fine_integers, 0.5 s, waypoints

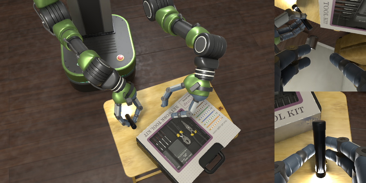R 744 100 688, 63 8 -77, 22 -97 8, 12, tips 0 -15 145, 12 14 145, -12 13 145. L 775 230 816, 25 -73 -64, 89 43 -15, 30, tips 0 24 145, 12 -23 146, -12 -23 146. Camera 1073 53 1573, -45 10 -89, 19 98 1
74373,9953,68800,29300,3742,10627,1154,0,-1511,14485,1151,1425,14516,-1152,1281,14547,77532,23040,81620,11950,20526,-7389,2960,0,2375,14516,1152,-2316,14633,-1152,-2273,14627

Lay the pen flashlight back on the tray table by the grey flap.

72715,11307,68145,30944,-35,5561,0,0,1352,12904,1151,-616,13591,-1152,-934,13524,77523,23044,81625,11950,20524,-7390,2992,0,2382,14512,1151,-2312,14629,-1151,-2262,14633
